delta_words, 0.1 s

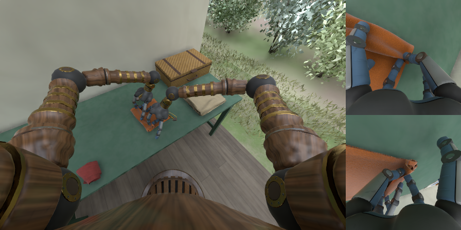R -149 712 406, -53 82 -22, -76 -57 -32, 2, tips 0 -8 180, 115 0 177, 0 14 181, -115 0 177. L -270 713 550, -53 82 -22, -75 -58 -31, 3, tips 0 12 180, 115 0 177, 0 -11 179, -116 0 177. Base. Head 0 56. Camera 1553, 0 83 55, 100 0 0

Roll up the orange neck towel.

R right 4 away 2 tipnear 1 close 2t500511493i500500500m500481489r500500500 L right 2 away 1 tipnear 1 close 3t500489494i500500500m500515492r500500500 B500500500
